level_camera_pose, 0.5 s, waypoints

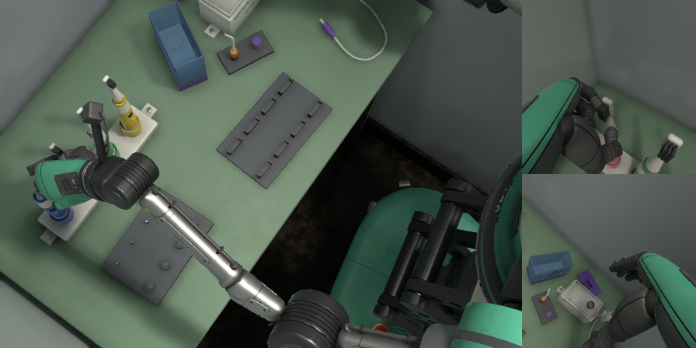R 31 955 615, 0 100 0, -91 0 42, 96, tips 15 -12 123, 21 106 124, 4 106 125, -13 107 122, -28 104 102. L -303 1110 321, -19 84 52, 94 1 33, 3, tips 19 -33 107, 18 -57 108, 6 -45 63, -10 -43 56, -22 -42 51. Base. Camera 1309, 1 97 26, 100 -2 0
R508739404500600500409500542096t500500500i500500500m500500500r500500500l500500500 L424778330481584552594501533003t500500500i500500500m500500500r500500500l500500500 B500500500

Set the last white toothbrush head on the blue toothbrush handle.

L430773322478584550592501539015t499507500i499489500m500502507r500501504l500501503
